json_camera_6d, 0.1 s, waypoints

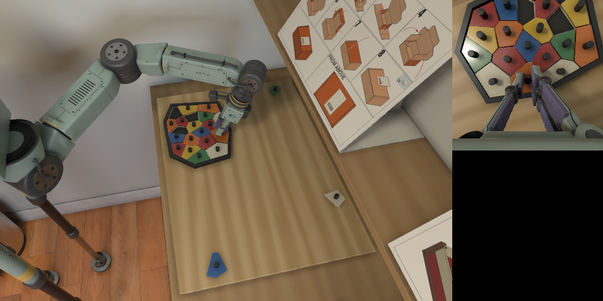R -18 -71 1068, -36 51 78, 19 -78 59, 12. Base. Camera 859, 0 -61 -80
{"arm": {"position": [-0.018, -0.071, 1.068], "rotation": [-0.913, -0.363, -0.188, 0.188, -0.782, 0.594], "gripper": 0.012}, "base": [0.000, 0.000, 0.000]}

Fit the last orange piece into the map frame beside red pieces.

{"arm": {"position": [-0.018, -0.070, 1.069], "rotation": [-0.912, -0.367, -0.182, 0.194, -0.779, 0.596], "gripper": 0.008}, "base": [0.000, 0.000, 0.000]}
